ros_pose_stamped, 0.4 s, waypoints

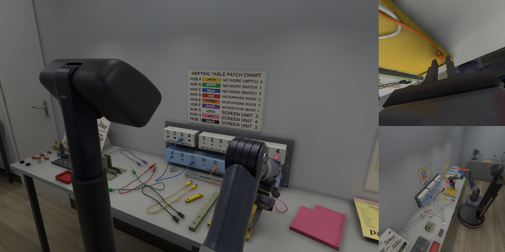R 457 -12 41, -49 19 -85, -37 -93 0, 21. Base. Camera -265 -133 640, 85 44 -29, 46 -89 -1
pose: {position: {x: 0.4569, y: -0.0115, z: 0.0410}, orientation: {x: -0.945, y: 0.180, z: 0.269, w: 0.051}}
gripper: {position: 0.0215}
base: {forward: 0.0000, left: 0.0000, turn_left: 0.000}

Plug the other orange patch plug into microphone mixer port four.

pose: {position: {x: 0.4621, y: 0.0002, z: 0.0330}, orientation: {x: -0.945, y: 0.180, z: 0.267, w: 0.051}}
base: {forward: 0.0000, left: 0.0001, turn_left: 0.000}
